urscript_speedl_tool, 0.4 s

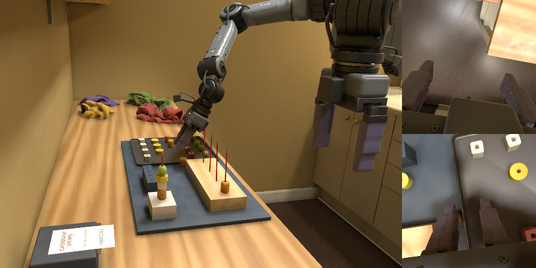R -55 390 1128, -48 87 -13, -26 0 96, 31. L 226 178 514, 0 100 0, -27 0 96, 94. Base. Camera 471, 1 30 95, 100 -4 0

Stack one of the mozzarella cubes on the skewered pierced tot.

speedl(in_tool([0.184, 0.049, 0.121, 0.00, 0.00, 0.00]), a=5) # right
rq_move(171) # right
speedl(in_tool([0.000, 0.000, 0.000, 0.00, 0.00, 0.00]), a=5) # left
rq_move(0) # left
set_base([0.000, 0.000, 0.000])
